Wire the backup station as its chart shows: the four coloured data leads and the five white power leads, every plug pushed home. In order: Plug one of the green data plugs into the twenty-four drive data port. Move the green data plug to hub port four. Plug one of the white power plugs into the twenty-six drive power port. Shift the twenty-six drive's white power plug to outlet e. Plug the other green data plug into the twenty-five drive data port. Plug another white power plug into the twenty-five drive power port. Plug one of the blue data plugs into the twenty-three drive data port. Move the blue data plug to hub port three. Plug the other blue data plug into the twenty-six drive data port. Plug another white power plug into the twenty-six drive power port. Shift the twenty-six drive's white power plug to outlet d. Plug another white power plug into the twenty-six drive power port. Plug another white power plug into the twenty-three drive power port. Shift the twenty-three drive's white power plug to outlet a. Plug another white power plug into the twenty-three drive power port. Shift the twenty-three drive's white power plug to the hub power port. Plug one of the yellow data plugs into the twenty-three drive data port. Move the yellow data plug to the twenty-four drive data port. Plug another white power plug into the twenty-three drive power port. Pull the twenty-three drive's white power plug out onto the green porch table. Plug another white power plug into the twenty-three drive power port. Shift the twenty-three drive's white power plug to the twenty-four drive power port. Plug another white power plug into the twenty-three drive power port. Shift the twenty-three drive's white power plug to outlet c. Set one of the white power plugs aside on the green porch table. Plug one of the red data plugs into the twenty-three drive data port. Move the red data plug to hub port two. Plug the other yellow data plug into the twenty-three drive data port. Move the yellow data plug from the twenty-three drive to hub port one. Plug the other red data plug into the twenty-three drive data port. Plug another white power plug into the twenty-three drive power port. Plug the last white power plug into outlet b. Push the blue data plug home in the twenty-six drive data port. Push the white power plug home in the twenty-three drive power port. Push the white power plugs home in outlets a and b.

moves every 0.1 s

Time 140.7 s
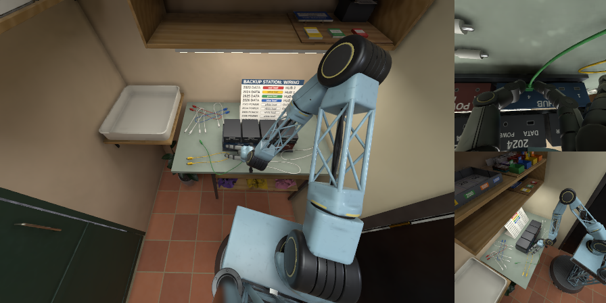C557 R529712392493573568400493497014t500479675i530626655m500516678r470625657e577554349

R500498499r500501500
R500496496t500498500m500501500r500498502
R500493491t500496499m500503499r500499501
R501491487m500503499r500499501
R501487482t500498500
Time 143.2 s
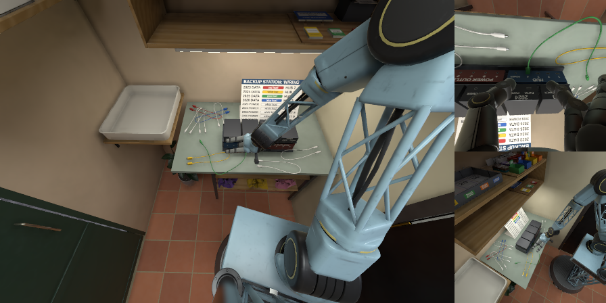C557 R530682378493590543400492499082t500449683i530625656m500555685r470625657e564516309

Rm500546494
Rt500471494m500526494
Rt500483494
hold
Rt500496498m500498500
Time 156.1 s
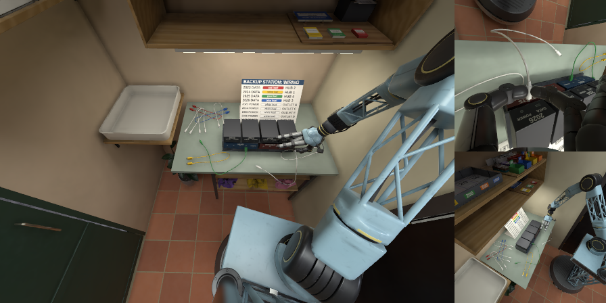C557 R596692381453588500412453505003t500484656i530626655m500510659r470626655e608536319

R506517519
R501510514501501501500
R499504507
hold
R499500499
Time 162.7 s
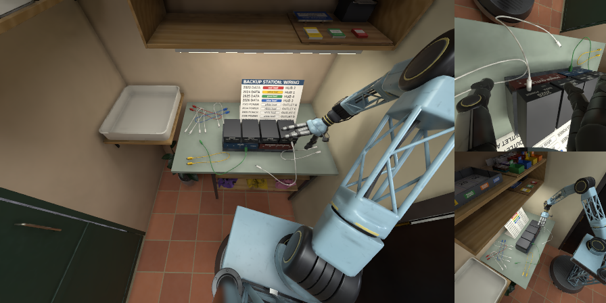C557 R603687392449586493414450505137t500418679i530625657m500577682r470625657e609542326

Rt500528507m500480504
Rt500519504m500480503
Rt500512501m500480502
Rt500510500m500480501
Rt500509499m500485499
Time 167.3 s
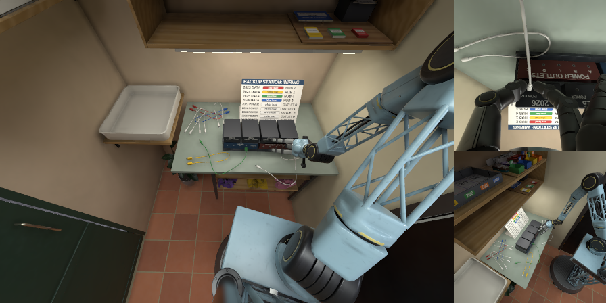C557 R598694391498573568400498500010t500482676i530625657m500515678r470625657e605532316

Rt500499500m500495500
Rt500505498i500498501m500491496r500499501
Rt500517492i500495504m500474486r500496503
Rt500528486i500493506m500461475r500492506
Rt500530484i500492506m500458473r500492507
Rt500530484i500492506m500458473r500492506
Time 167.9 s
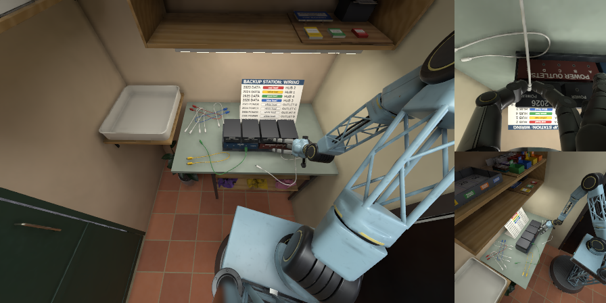C557 R598694391498573568400498500005t500484675i530618662m500512677r470618662e605532316

Ri500508493r500508493
Ri500510492r500507494
Ri500510492r500507495
Rr500506494
Rr500505495
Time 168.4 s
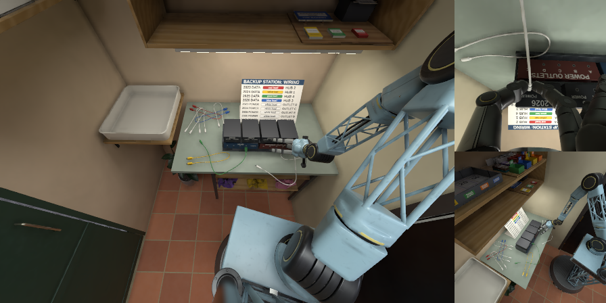C557 R598694391498573568400498500005t500484675i530626656m500512677r470621660e605532316

hold
hold
hold
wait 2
R500500496
R500500494
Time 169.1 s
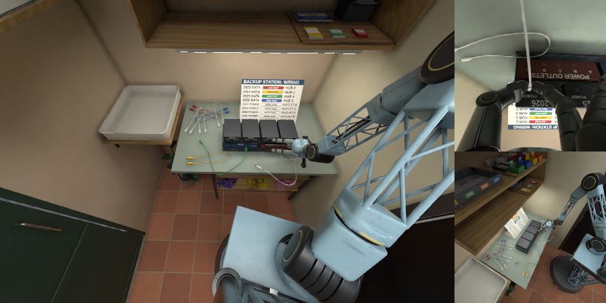C557 R598695391498573568400498500005t500484675i530626656m500512677r470626655e605532316

R500500491
R500499488
R500499486
R500499489
R500500494
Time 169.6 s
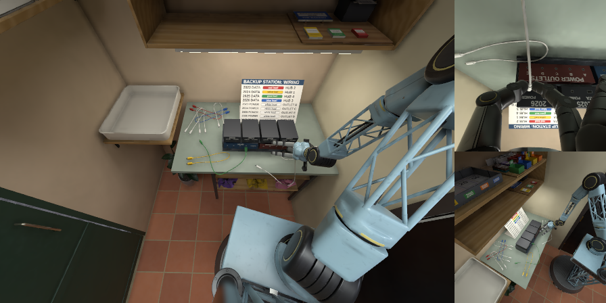C557 R598694385498573568400498500005t500484675i530626656m500512677r470626655e606531315

hold
hold
R500500500
R500501500500499500500
R501507499
R501515500
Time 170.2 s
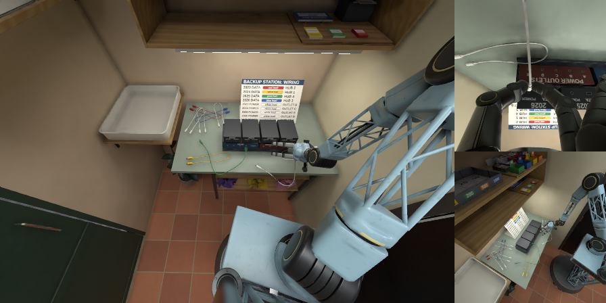C557 R598696385498573568400498499005t500484675i530626656m500512677r470626655e607532316

R501522500
R501526501500499499500
R501526500e509524521
R501524502500500498500e508522519
R500519502e504519516
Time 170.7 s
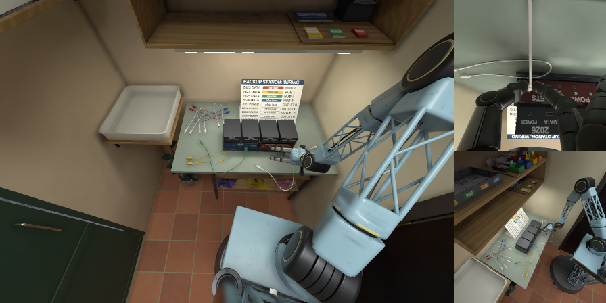C557 R599709386499573568400500499005t500484675i530626656m500512677r470626655e611543325

R500515502500501499500e501515514
R500509501e500508508
hold
hold
hold
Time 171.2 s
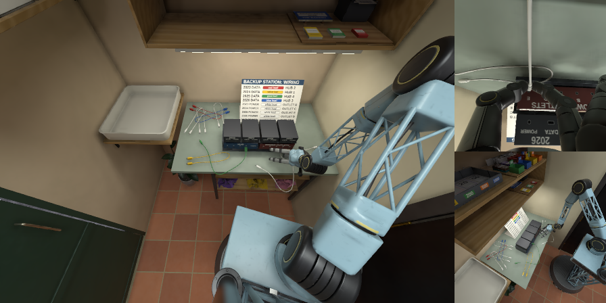C557 R599712386500573568400500499005t500484675i530626656m500512677r470626655e612547329

hold
hold
R500499503500501500500
R500498506
R499498507500501500500
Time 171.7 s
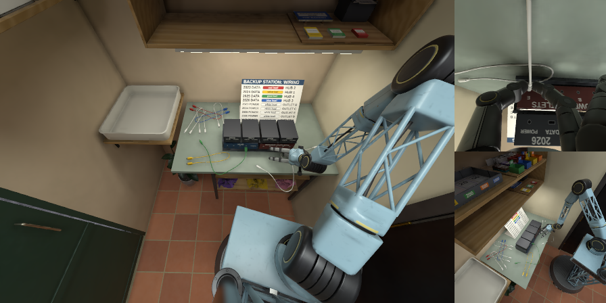C557 R599711388500573568400500500005t500484675i530626656m500512677r470626655e611547329

R500499506
R500500505
R500500504
R500500503
hold
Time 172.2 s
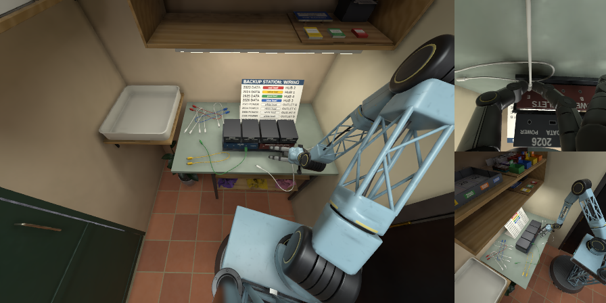C557 R599711390500573568400500501004t500484675i530626656m500512677r470626655e610547330

hold
R500500503
R500500505
R501500506
R501500507
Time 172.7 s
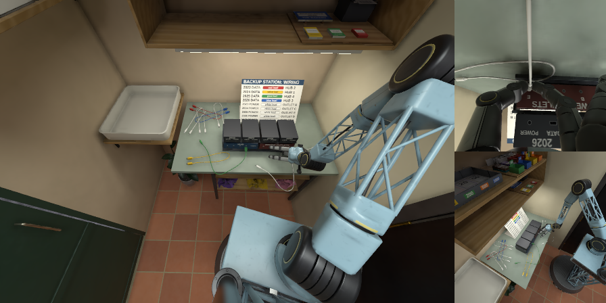C557 R599711390500574568400500501004t500484674i530626656m500512677r470626655e610547330

R501499508
R500499509
R500500510
R501500512
hold
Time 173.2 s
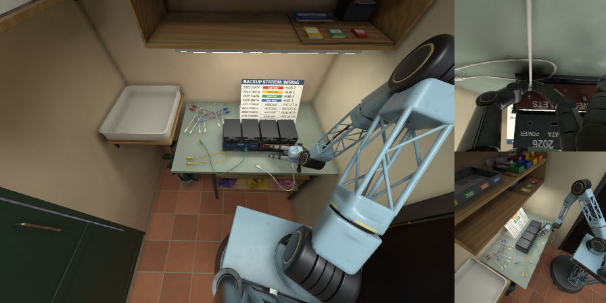C557 R599711392500574567400500501004t500485674i530626656m500512677r470626655e609547330

hold
R500500507
R500500505
R500500502
hold
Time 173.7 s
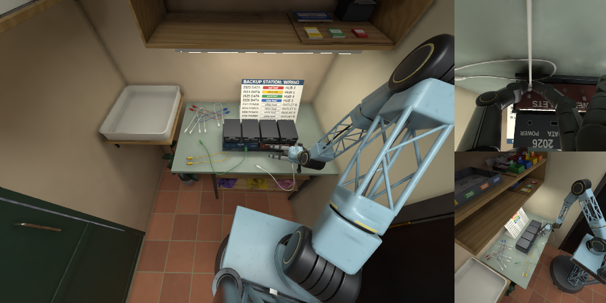C557 R599711391500574568400500501004t500484674i530626656m500512677r470626655e609547330

R500500502
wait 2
R500500501t500521490m500468483
Rt500506497m500490496
Rt500499500m500500501
R500500500m500501500
R500498499
R500496496t500500499m500500499
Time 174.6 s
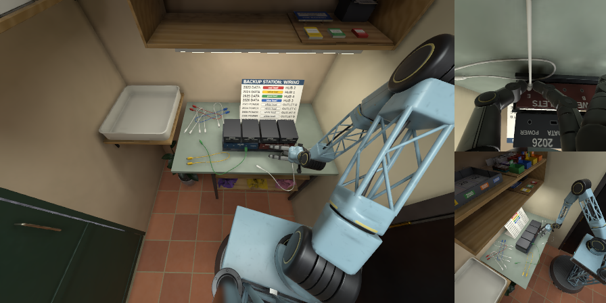C557 R599711391500573568400500501009t500482675i530626656m500515678r470626655e609547330

R500493491t500497499m500502499
R500490487m500503499
R500486482t500497500m500504500e502486485
R500482479t500498501i500499501m500504501r500499501e502482480
R500474479497500500500e497470469
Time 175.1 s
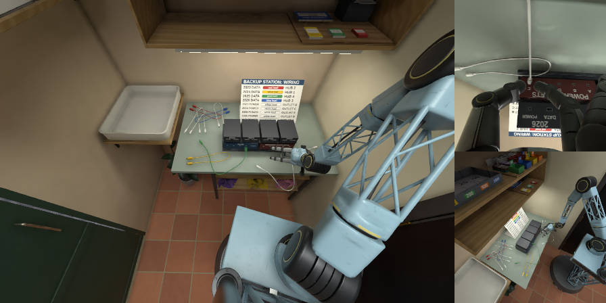C557 R599704383501573568400500501016t500479675i530626656m500518677r470626655e609541324

R499466482493500500500m500502501e487460460
R499460488489500500500t500499501r500499501e481454451
R500459493486500501500m500501500e478455449
R501463497483500501500e476464456
R500470500482500501500
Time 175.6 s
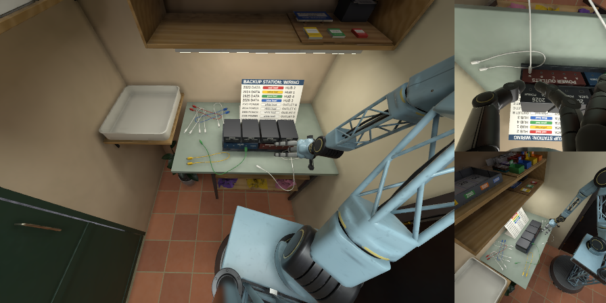C557 R599686377501586550400500501019t500478676i530625657m500520678r470625657e600520302

R499481501486500501500
R500492501
hold
hold
hold
Rt500494502m500506502
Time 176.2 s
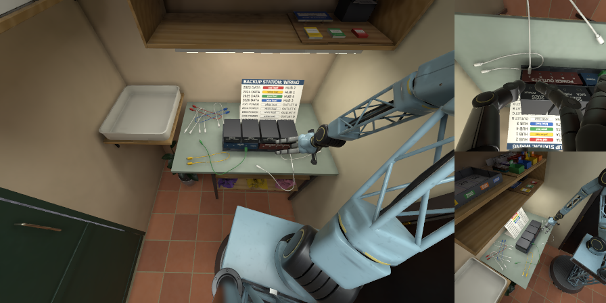C557 R599682377500591542400499501019t500478676i530625657m500520678r470625657e597516297

Rt500476507m500525506
Rt500453506m500549505
Rt500438499m500559499
Rt500450495m500548494
Rt500470494
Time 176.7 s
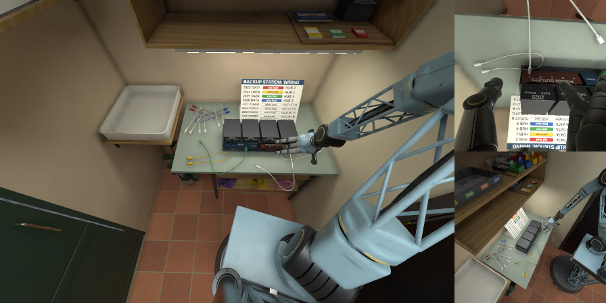C557 R599683377500591542400499501133t500422681i530625657m500579682r470625657e596516297

Rt500484495
Rm500504499
Rt500496498m500498499
Rt500498497m500495501
Rt500514505m500480506
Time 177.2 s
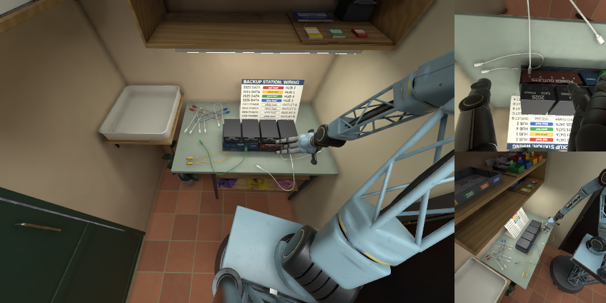C557 R599682377500591542400499501152t500408676i530625657m500587678r470625657e596516297

Rt500526508m500480505
Rt500528509m500480505
Rt500521505m500480503
Rt500514502m500480502
Rt500509501m500480501
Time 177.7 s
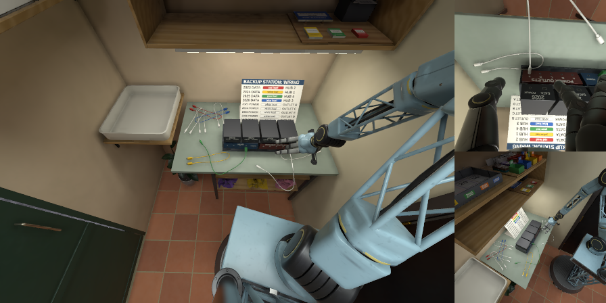C557 R599683377500591542400499501098t500436684i530625657m500558685r470625657e596516297

Rt500509500m500483500
Rt500509500m500487499
Rt500510499m500491498
Rt500511498m500493498
Rt500511498m500494498
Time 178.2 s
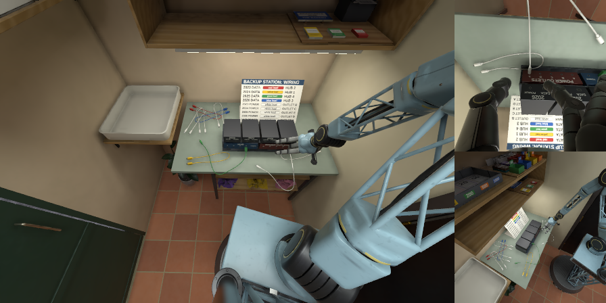C557 R599683377500591542400499501065t500449684i530625657m500538684r470625657e596516297

Rt500503496m500501496
R492496502500499500500t500482493m500506489
R481492505t500484493m500504484
R467488508500498500500t500490495m500499482
R457487511500496501500t500502497m500494487
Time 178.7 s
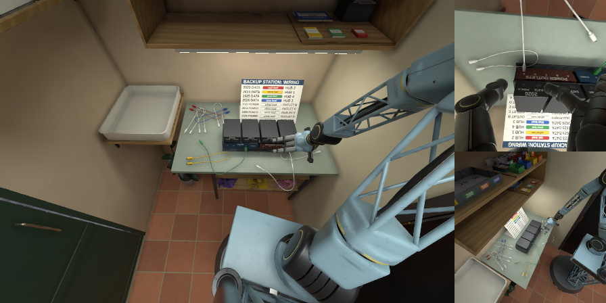C557 R592680379499591542400499500073t500441677i530625657m500537667r470625657e591515297

R448489513500494501500t500508499m500492493
R441493514500494502500t500510498m500490497
R436496515500493502500t500512493m500494499
R435498516500493502500t500512489m500495500
R436499515501493502500t500511486m500495500
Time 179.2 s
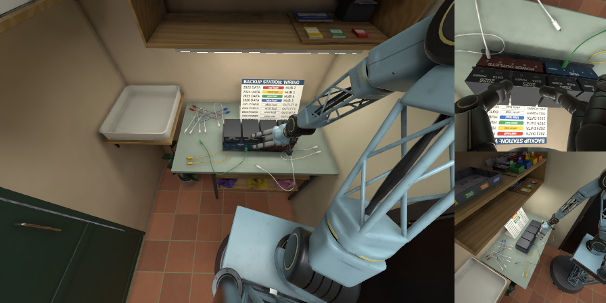C557 R562676386492590542401497489048t500455671i530625657m500526660r470625657e575513302

R435500515501493503500t500510487
R435500515501493503500t500510492
R436500516501493503500t500509496
R436501516501493503500t500507500
R436501516501492504500t500506501
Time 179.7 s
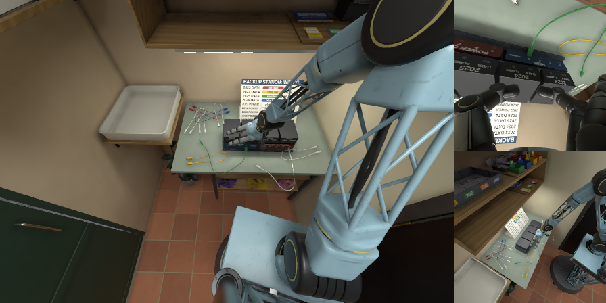C557 R528676394483589542403492477029t500470657i530625657m500522660r470625657e560516310

R437501516501492504500t500502501
R437502516502492504500t500504499i500498502m500494498r500497502
R435503516502492503500t500501500i500499500m500501500r500500501
R436503516502492503500t500501499m500499499
R437504516501492504500t500502500i500501499m500503501r500502499
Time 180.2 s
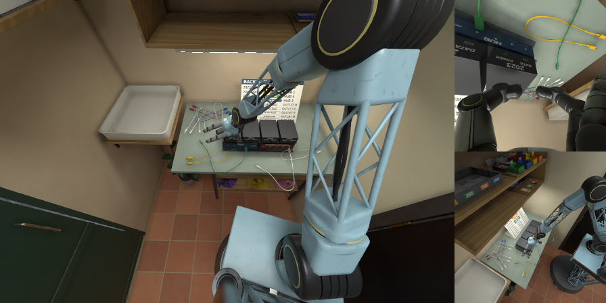C557 R495677403473587540408488464024t500473658i530622660m500521659r470624657e548522319

R437505516501492504500i500505496
R438512515502492504500i500505496
R440519512502492504500
R451531508502492504500
R464541504502492504500
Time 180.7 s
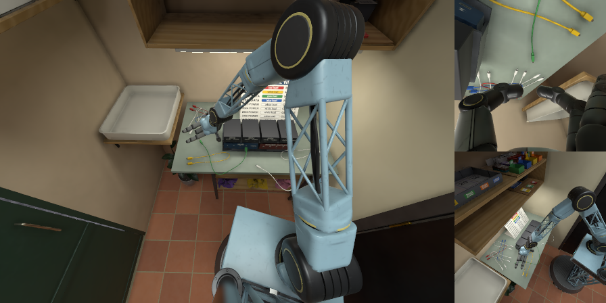C557 R464685409462585537414484451024t500475658i530624658m500522660r470625657e537535332

R478546500502493504500e500539537
R488544499502494504500
R497537499
R501530500
R501519500
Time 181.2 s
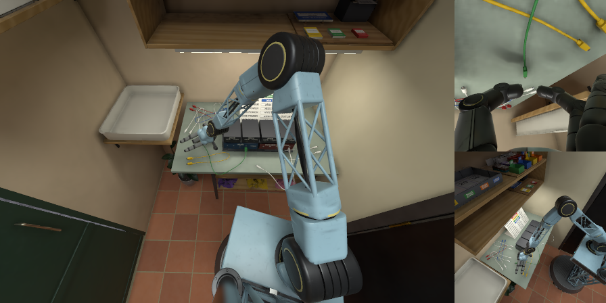C557 R457705409456583535420481444024t500475658i530624658m500522660r470625657e536551347

hold
hold
hold
hold
R492512511499502500500
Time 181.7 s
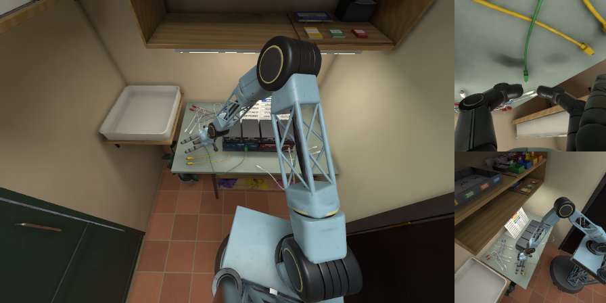C557 R457708409456582536420481444024t500475658i530624658m500522660r470625657e536553348

R485521520499504500500
R487519517500504500500
R494507506
R501498500
R501499499500500500500
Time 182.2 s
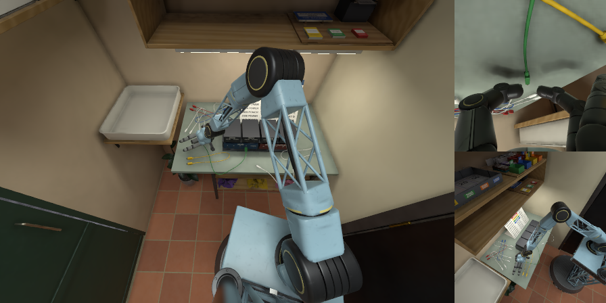C557 R453714415457582537417481447024t500475658i530623658m500522660r470625657e529559351

hold
hold
R500501500
R500504500
R500506500
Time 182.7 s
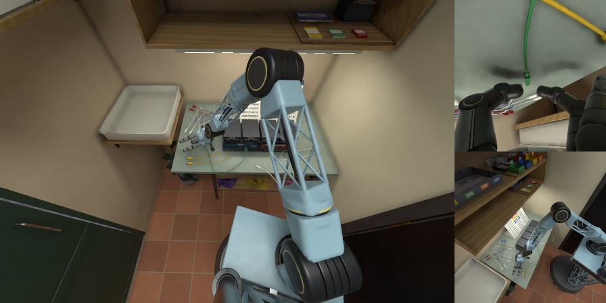C557 R453715415457583537417481447024t500475658i530623658m500522660r470625657e529560351

R500506500
R500506500
R499505500
R500504500
R500504500
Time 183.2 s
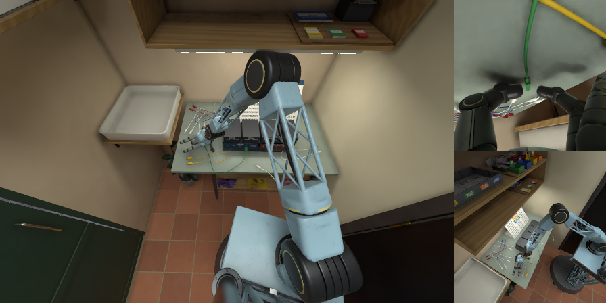C557 R453718415457582537417481447024t500475658i530623658m500522660r470625657e529562352

R501505500
R500505500
R500504500
R500504500
R501505499
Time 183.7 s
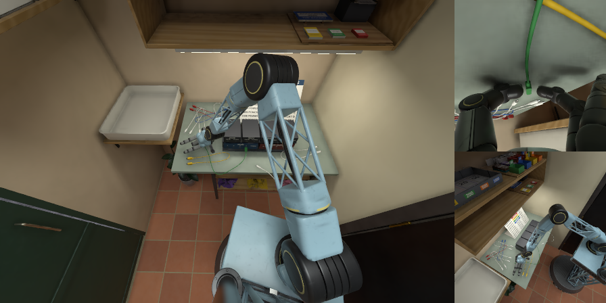C557 R453720415457582537417481447023t500476657i530623658m500522660r470625657e528564353

R501506499
R500499499
R500499499t500499502
hold
hold
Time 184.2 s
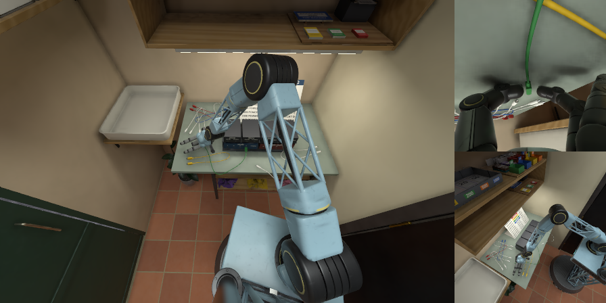C557 R453720415457583537417481447023t500476658i530623658m500522660r470625657e528563353

hold
Rt500499500
R500500499
R501499498500501500500
R502499497
R502499497
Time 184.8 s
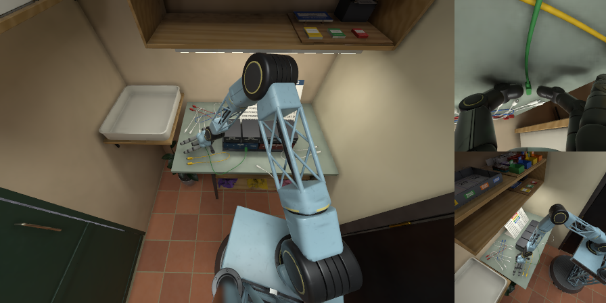C557 R453720415458583537417481448023t500476658i530623658m500522660r470625657e528563352

R502500498
hold
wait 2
Rt500503500m500497500
Rt500505500m500495500
Rm500495500
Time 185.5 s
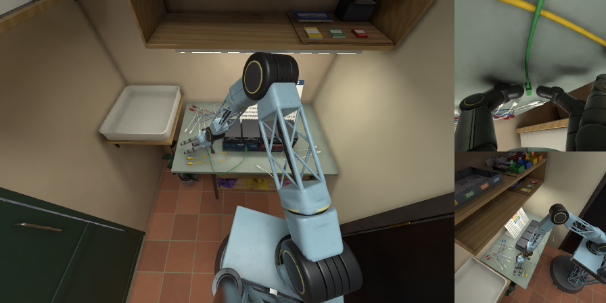C557 R454720414458583537417481448020t500477658i530623658m500520660r470625657e528563352

Rt500504500m500495500
Rt500503500m500495500
Rt500503500m500495500
Rt500503500m500495500
Rt500504500m500495500
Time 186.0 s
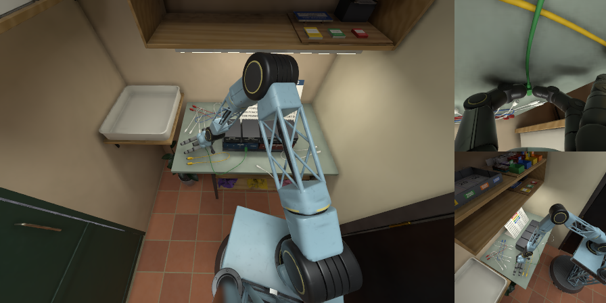C557 R454720414458583537417481448008t500482658i530623658m500513660r470625657e528563352

Rt500501499i500501499m500497498
Rt500508494i500498501m500486490r500497503
R500501499t500515489i500495504m500476482r500493506
Rt500518488i500492507m500473480r500491508
R500501500t500517489i500493505m500474482r500492507
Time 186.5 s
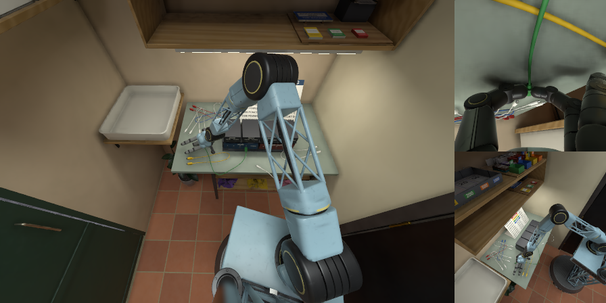C557 R454720414458583537417481448004t500484657i530616665m500511658r470619662e527563352

R500501500t500518489i500494504m500473482r500492506
R501502500i500495503r500492506
Ri500493505r500494504
Ri500492505r500495504
hold
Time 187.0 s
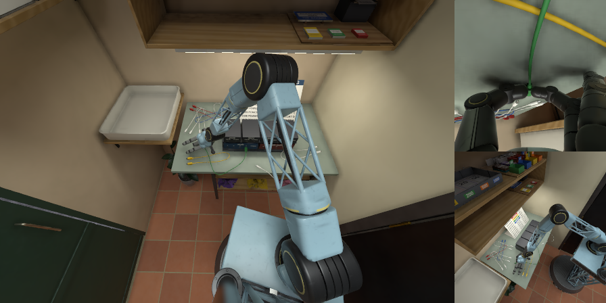C557 R454720414458582538417481448004t500484657i530606671m500511658r470608670e527563352

Ri500499500r500497502
Ri500498501
hold
Ri500495502
hold
R500499500
R500497500i500494503
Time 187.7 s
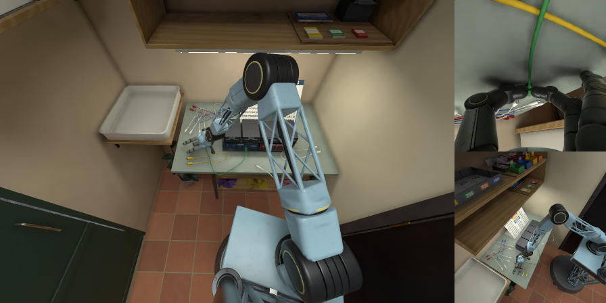C557 R454720414457582537417481448004t500484657i530602673m500511658r470606672e528563352

R500494500i500493503
R501489500
R501483500
R500478500
R500480500
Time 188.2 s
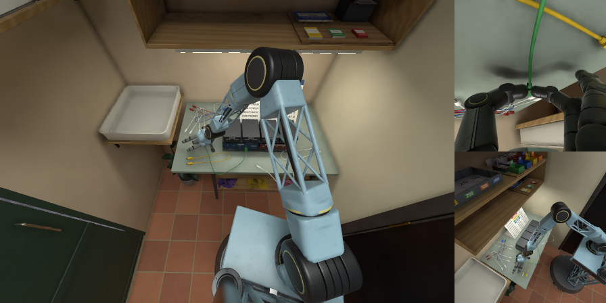C557 R454714414458582537417481448004t500484657i530595676m500511659r470606672e529558350

R500487500
hold
hold
Ri500504498m500473482r500507495
R500500500i500515492r500511492
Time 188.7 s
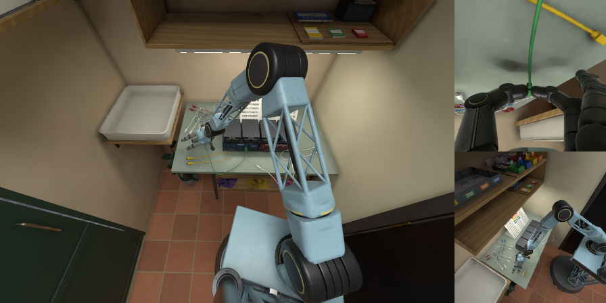C557 R454710414458582537417481448004t500484657i530597675m500511659r470608670e529556348

Ri500518490r500512491
Ri500518489r500513490
Ri500516488r500512490
Ri500513490
Ri500510492
